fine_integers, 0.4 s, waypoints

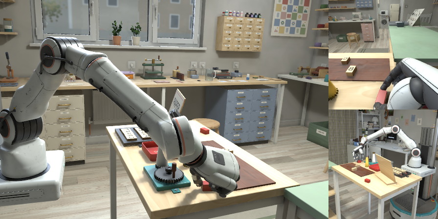R 630 -348 28, 10 57 -82, 99 -17 0, 19, tips 21 38 176, 22 94 177, 9 63 91, -14 59 81, -31 59 73. Camera 283 -1052 435, 26 93 -24, 96 -26 3
62956,-34778,2765,-20420,-17202,-6482,1886,2148,3819,17557,2165,9415,17717,918,6254,9095,-1391,5884,8084,-3085,5882,7339

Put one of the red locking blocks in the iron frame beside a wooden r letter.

63008,-34744,3628,-20478,-17238,-6366,446,2369,6279,16860,2511,7050,17018,916,6354,8990,-1398,5900,8051,-3059,5930,7236
